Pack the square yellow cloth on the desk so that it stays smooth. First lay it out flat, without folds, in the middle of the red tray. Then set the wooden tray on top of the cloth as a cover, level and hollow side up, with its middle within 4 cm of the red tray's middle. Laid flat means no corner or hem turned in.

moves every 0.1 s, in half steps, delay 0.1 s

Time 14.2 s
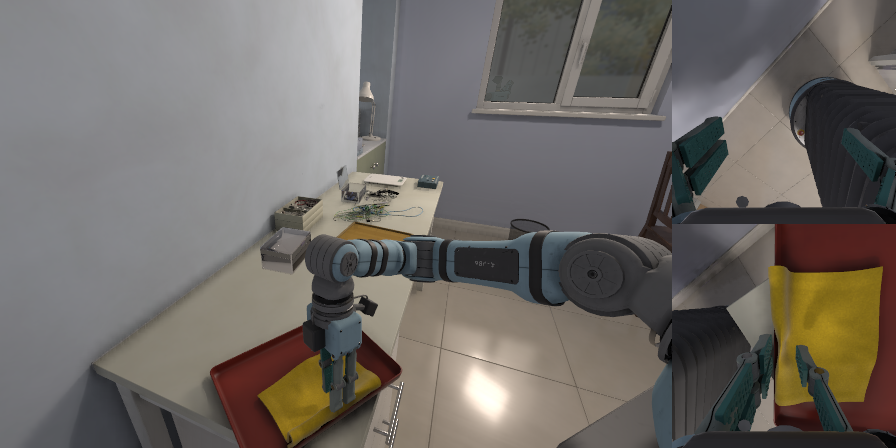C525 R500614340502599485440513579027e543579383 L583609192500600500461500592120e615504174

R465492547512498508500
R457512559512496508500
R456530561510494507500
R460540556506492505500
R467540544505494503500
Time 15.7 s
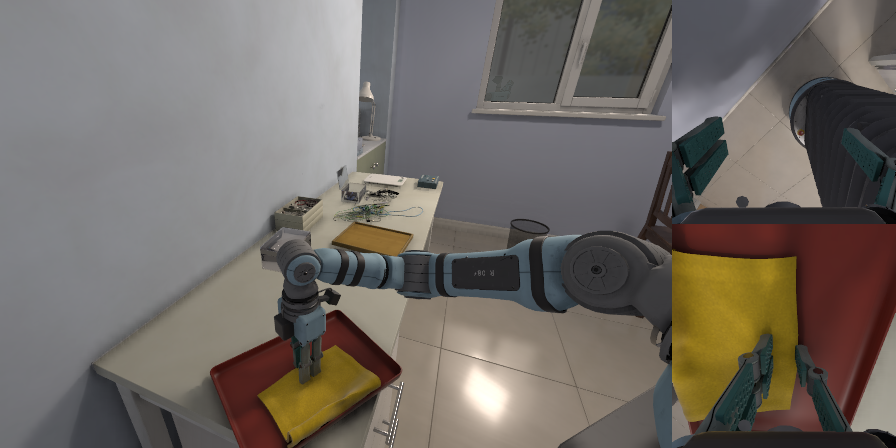C525 R485625360500600500435500576020e540585377 L583609192500600500461500592120e615504174

R497506505500500500492
R498506504500500500491
R499504502
R499504502502500501495
hold
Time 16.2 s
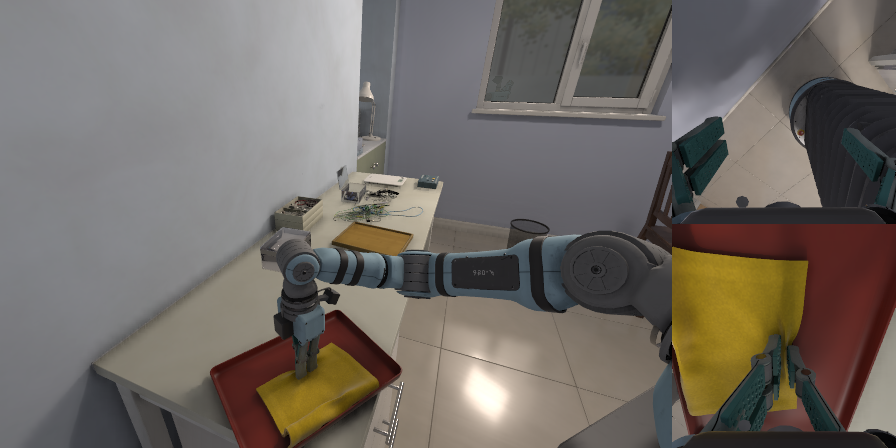C525 R485625360500600499435501576005e540585377 L583609192500600500461500592120e615504174

hold
hold
R494496508
R486488515
R481490524501502503500
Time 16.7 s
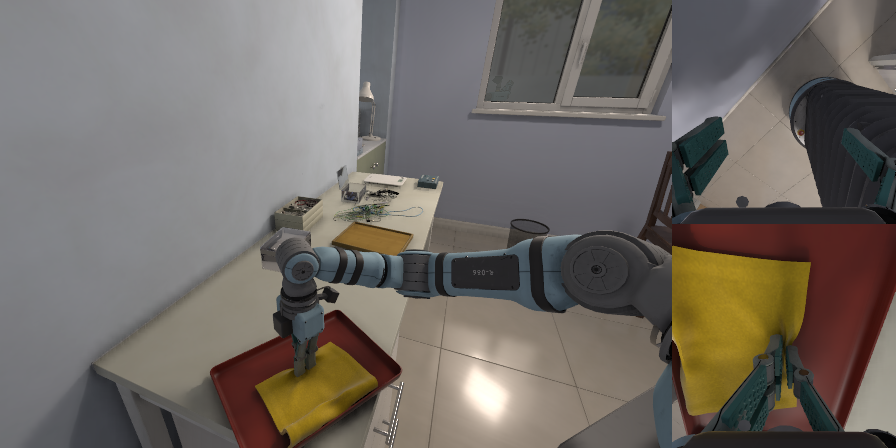C525 R484625362500600500435500576003e540584377 L583609192500600500461500592120e615504174

R478496529504504504500
R477498531504506504500
R477498531504506504500
R478500529507504504500
R480504526505502503500
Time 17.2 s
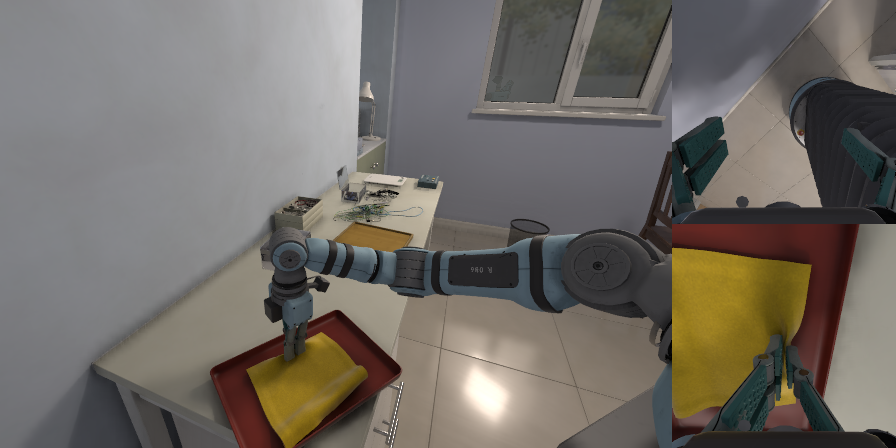C525 R478624370498600502438497578003e537583376 L583609192500600500461500592120e615504174

R486504518
R493502510
R496500504
hold
R500500500
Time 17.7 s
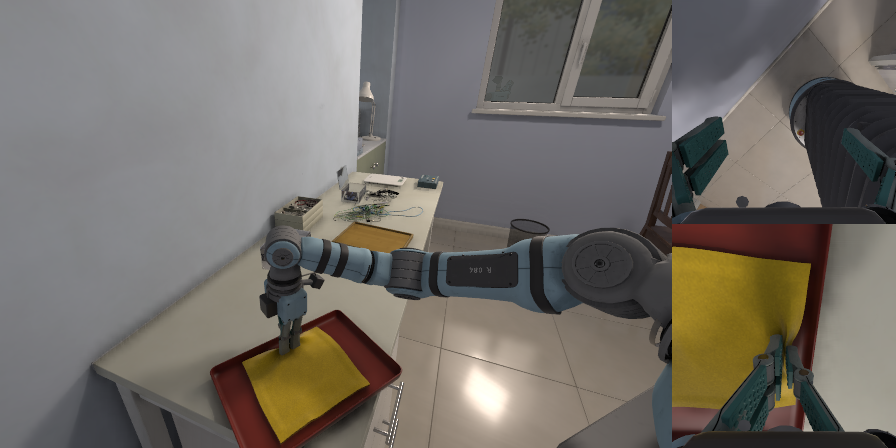C525 R475624373497600504438495579003e535582374 L583609192500600500461500592120e615504174

hold
R500500500500500500523
hold
hold
hold
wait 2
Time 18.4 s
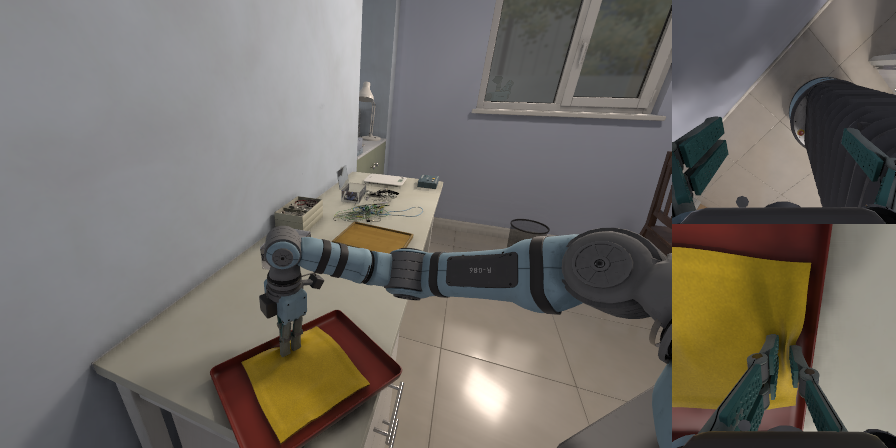C525 R475624373497600504438495579020e535582374 L583609192500600500461500592120e615504174

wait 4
R500498500 L500498500
R500488500e502488501 L500488500e501490498
R502476501e502474501 L500476500e501476498
R502464501e502464501 L500464500e500464500
R500454500e499458502 L501454498e505458503
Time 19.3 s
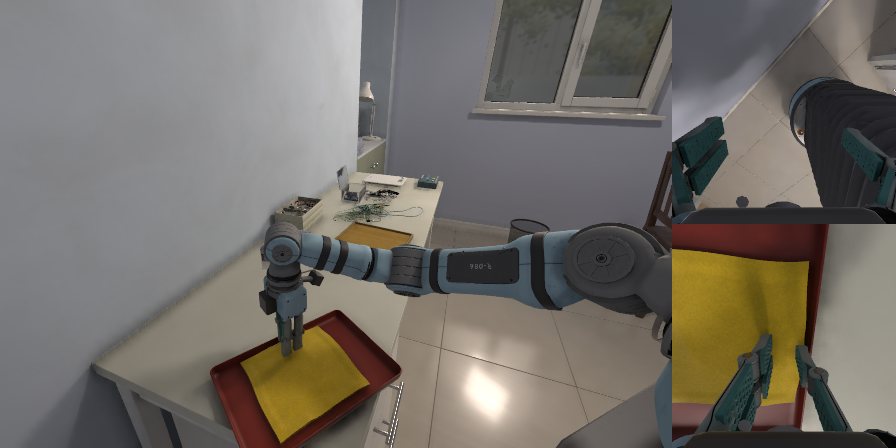C525 R475621373497600504438495579026e535580375 L583607192500600500461500592120e615501174

R500452500e498458499 L501452498e508456502
R500454500e500458500 L500454500e504458502
R501460498e500460500 L500460500e500460500
R501460498e500460500 L500462500e498460499
R500460500e500460500 L500462500e498460499
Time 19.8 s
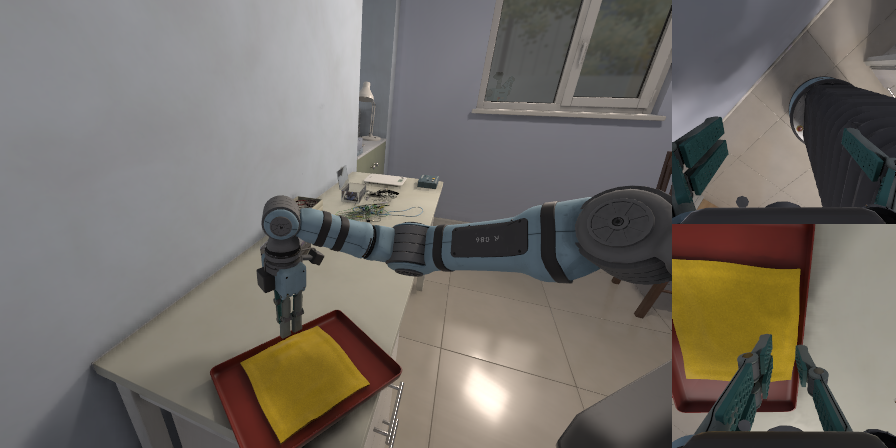C525 R475609373497600504438495579026e535568375 L583594192500600500461500592120e617490175

R500462500e500460500 L500462500e498462499
R500462500e500462500 L500462500e498462499
R500464500e500462500 L500462500e500462500
R500464500e500462500 L500462500e500462500
R500462500e500462500 L500462500e500462500
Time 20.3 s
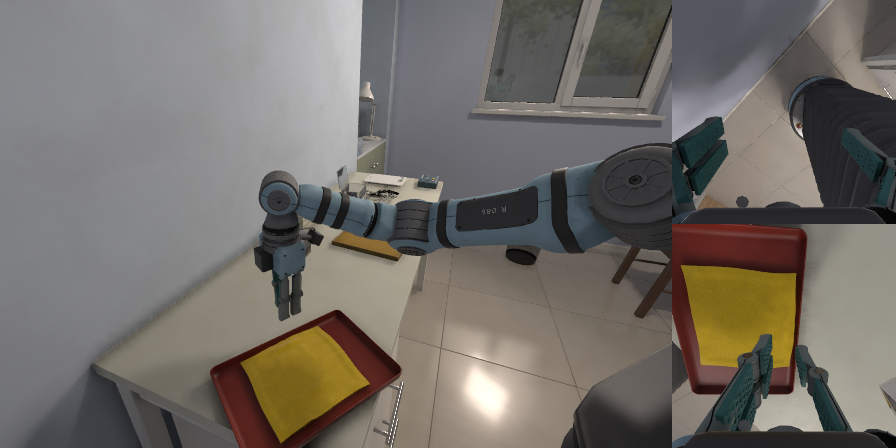C525 R475598373497600504438495579026e535557375 L583583192500600500461500592120e617479175

R500460500e502460501 L500462500e500462500
R500460500e502460501 L502462501e498462499
R500462500e502460501 L502462501e498460499
R500468500e503462499 L500468500e493464496
R500480500e503472499 L500480500e489474495
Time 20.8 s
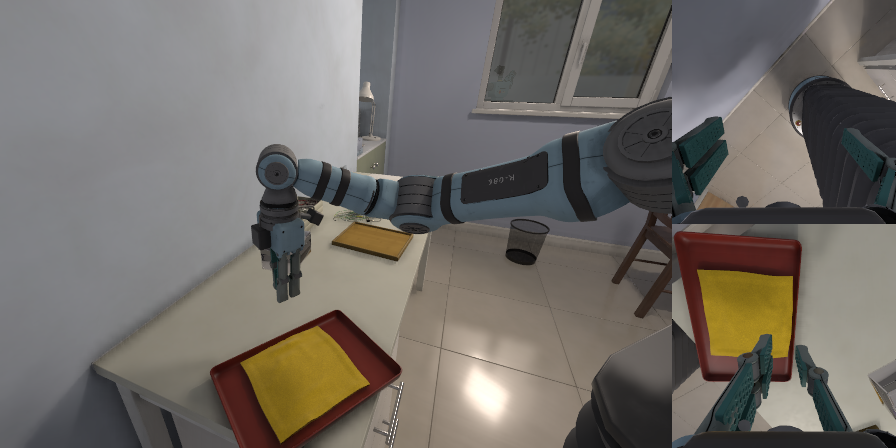C525 R475587373497600504438495579026e535546375 L583573192500600500461500592120e616468175

R500492500 L500490500
hold
hold
hold
hold
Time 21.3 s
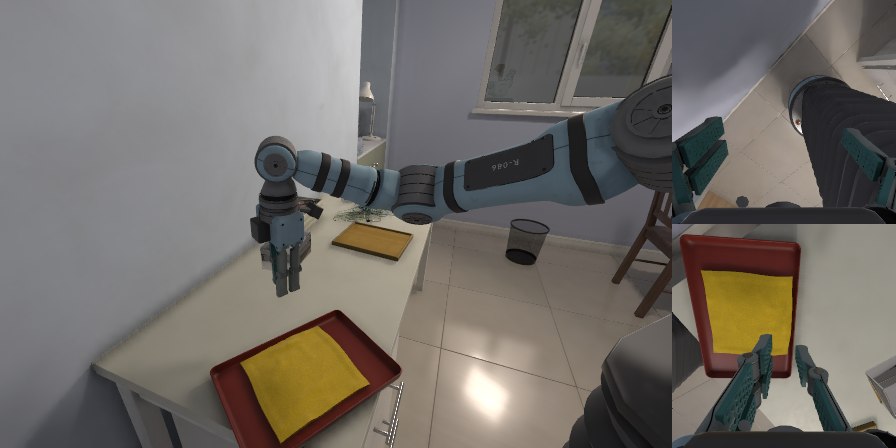C525 R475585373497600504438495579026e535543374 L583570192500600500461500592120e615464174

R506502514503510499500
R515508532508520497500
R527516558513534496500 L500500500
R539522587521550495500
R551526611528564498500
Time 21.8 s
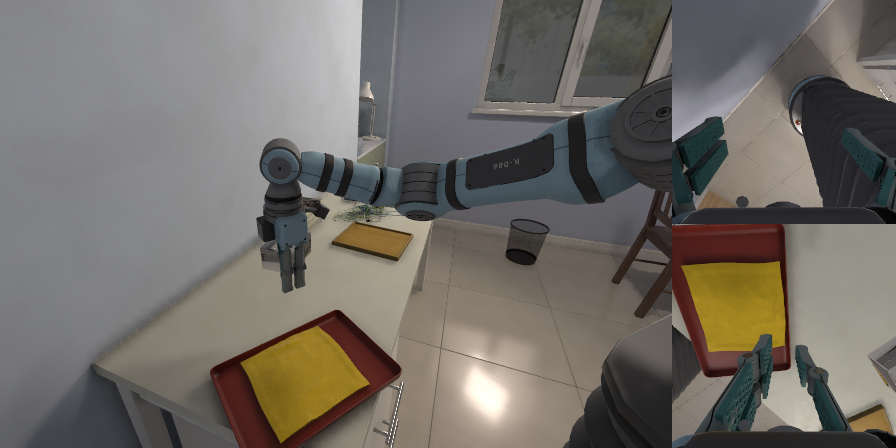C525 R478587380500600510451492587026e537542377 L583570192500600500461500592120e615465174

R561526627535574502500
R562522626538574506500
R563518624540574509500
R561514618542570515500
R558514610542564519500
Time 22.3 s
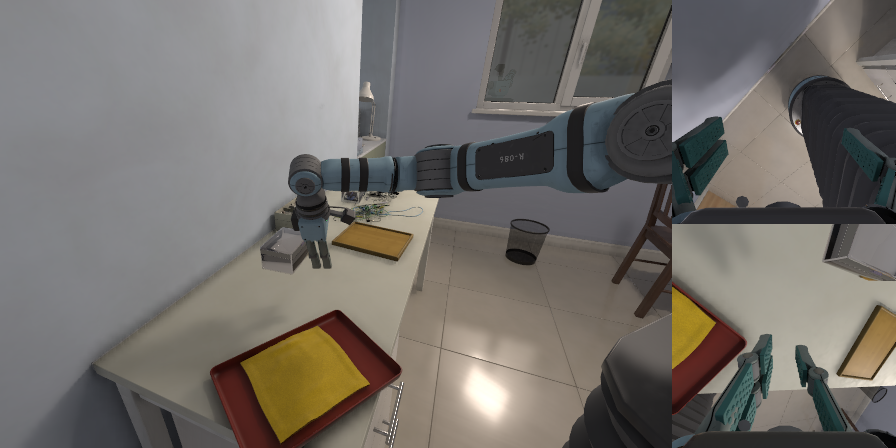C525 R494594413512593535514463592026e547536387 L583570192500600500461500592120e615465174

R556514602542558523500
R555516595540552527500
R557518592537548532500
R558522585535544533500
R559524579529540535500
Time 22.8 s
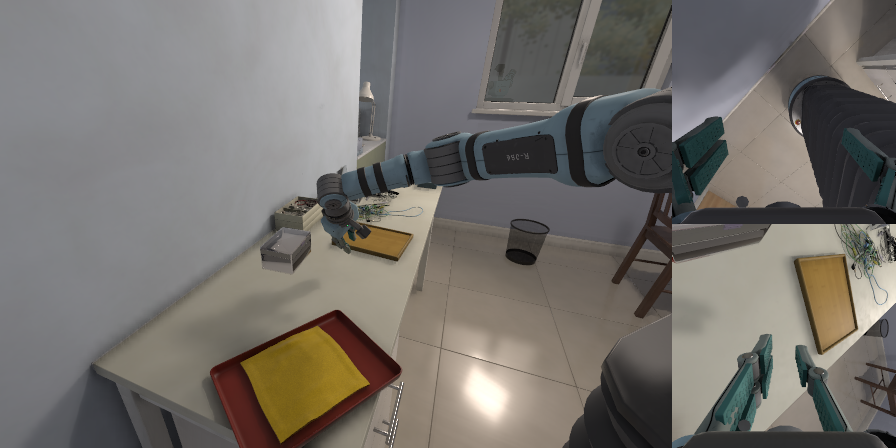C525 R510600441518579559567447551026e553532392 L583570192500600500461500592120e615465174

R566528578528538539500
R575532574525536539500
R578532567522532540500
R587534562518530540500
R596534558513528540500
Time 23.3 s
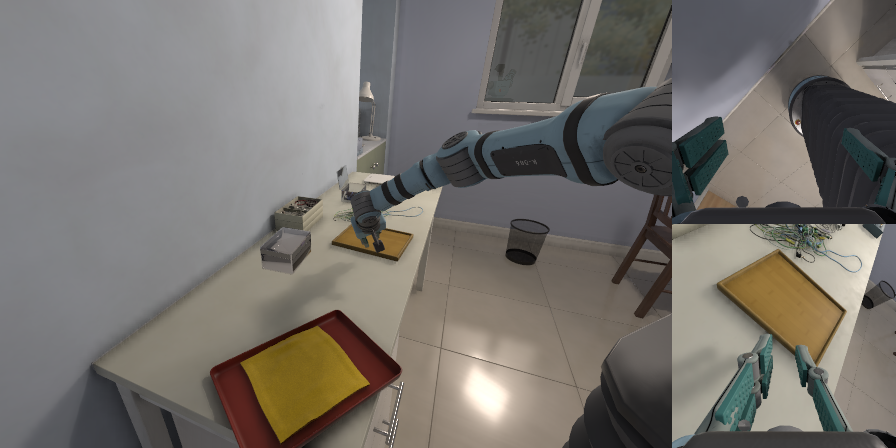C525 R528608462515569571594468511026e561533395 L583570192500600500461500592120e615465174

R593526547509524536500
R580520536506520528500
R560514524503514520500
R538508513503508513500
R518502505
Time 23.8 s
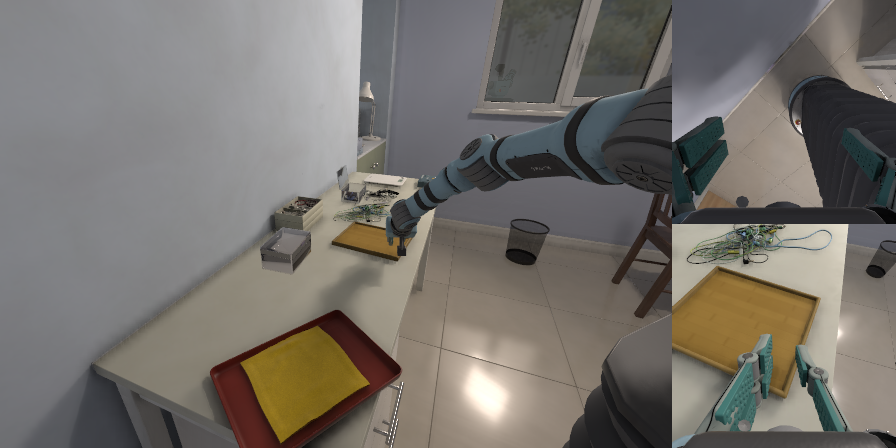C525 R551614474510567574599498489026e572535397 L583570192500600500461500592120e615465174

R506500501
hold
hold
R497516501498496495500
R496532500498492490500
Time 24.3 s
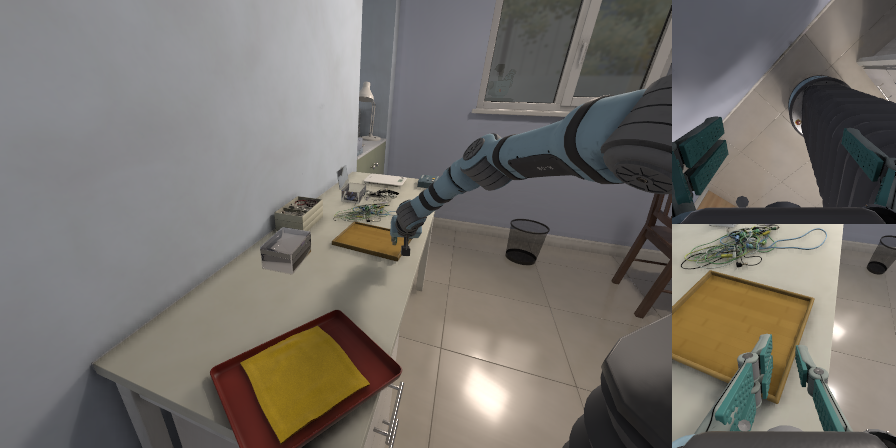C525 R553615475509567574599499489026e573534397 L583570192500600500461500592120e615464174

R496534500500492491500
R496528498501496494500
R496516491499498497500
R495506484500498500500
R492502471500496500500
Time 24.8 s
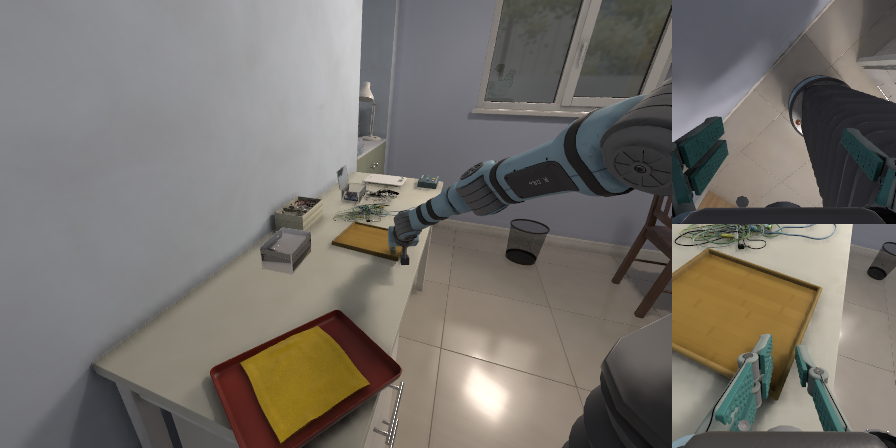C525 R552622474510567574600493493026e571546392 L583570192500600500461500592120e615465174

R485502459
R479502444498496499500
R474504433498496499500
R467506427
R460506428
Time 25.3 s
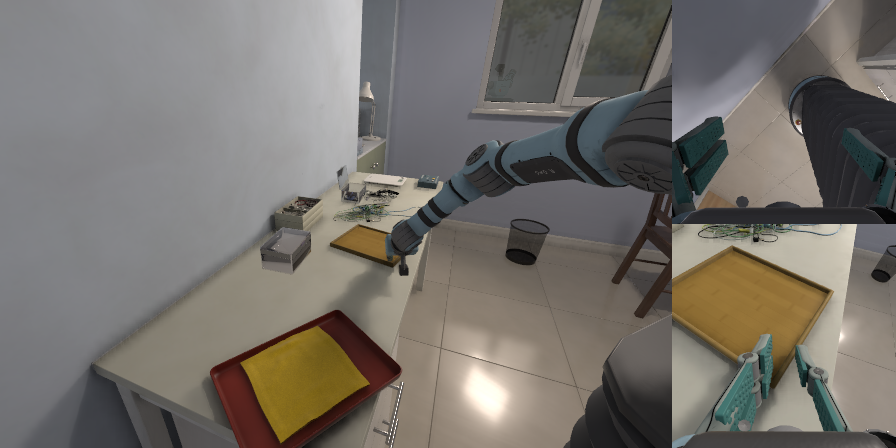C525 R546621460507565575600494496026e574538396 L583570192500600500461500592120e615464174

R459504430
R457504429
R455504430
R455504430
R454506427497496501500
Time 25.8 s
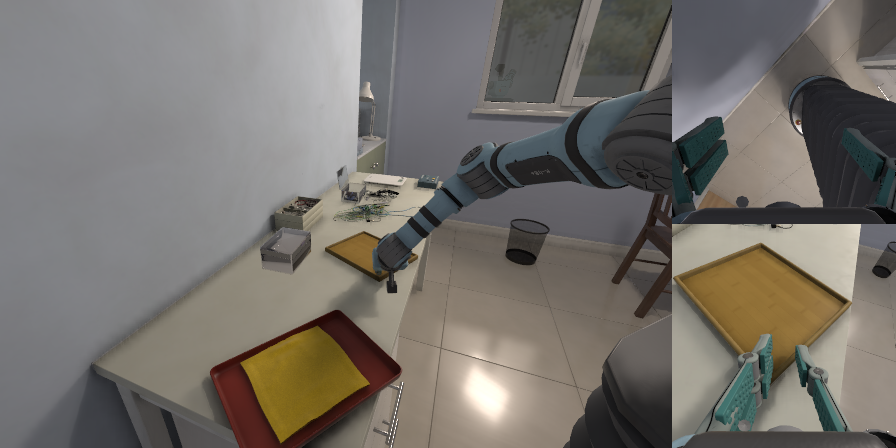C525 R535622440507566575600493496026e571538396 L583570192500600500461500592120e615464175

R455504430498490499500
R455504430496486498500
R456504433494484499500
R457504438489484499500
R464504448489486499500
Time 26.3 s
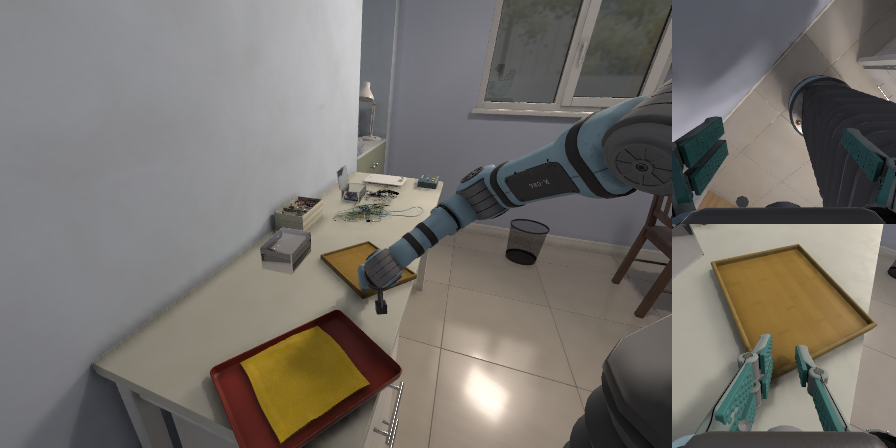C525 R523622421500568574600493507026e571547391 L583570192500600500461500592120e615464175

R475504465491490500500
R484502478493494501500
R491486495496496500500
R490472511496496498500
R480474526493490496500
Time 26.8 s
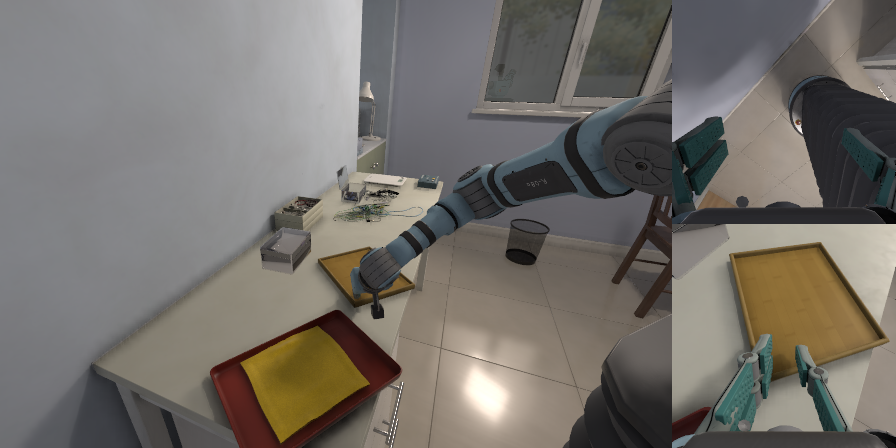C525 R518620415495572570599493514026e569547391 L583570192500600500461500592120e615464174

R466486536488484496500
R455494544485480495500
R447496547482478495500
R444496548482476495500
R447496547484476496500
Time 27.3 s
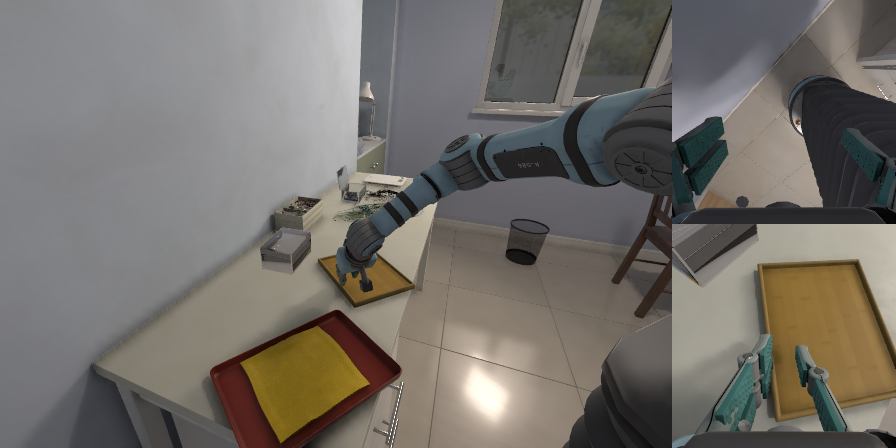C525 R507617427488580558594492532026e562534395 L583570192500600500461500592120e615465174

R460498536487480498500
R473500522493486501500
R485500512497492501500
hold
R500500500
